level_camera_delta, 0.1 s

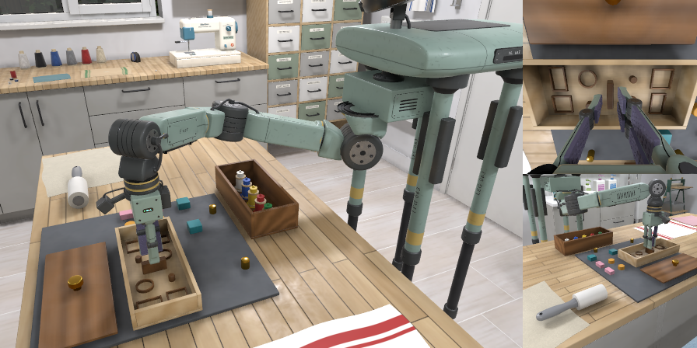R -224 513 671, 0 100 0, -39 0 92, 25. Base. Camera 585, 0 45 89, 100 0 0

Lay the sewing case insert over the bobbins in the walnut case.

R500519500500500500501 B500500500
